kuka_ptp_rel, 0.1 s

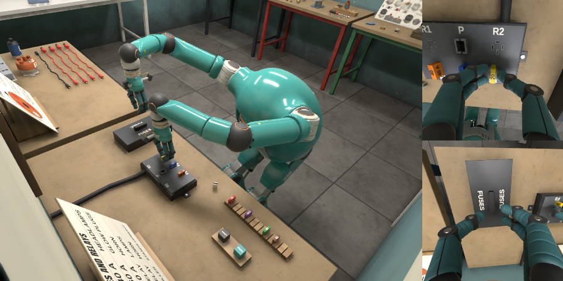R joints 138 76 -84 85 -67 98 121, 562 -254 952, -1 8 -100, -17 98 8, 27, tips 0 -23 146, 12 22 147, -12 22 147. L joints 133 32 -79 69 -80 98 -18, 564 -23 863, 0 7 -100, 11 -99 -7, 15, tips 0 16 145, 12 -15 146, -12 -16 147. Torso joints 298. Base. Camera 906 717 1641, -46 -60 -65, -82 57 6

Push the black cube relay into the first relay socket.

R: GRIP(27.4)
L: PTP_REL {A1 0.41, A2 0.14, A3 0.20, A4 -0.11, A5 0.26, A6 0.45, A7 -0.10}
L: GRIP(16.0)
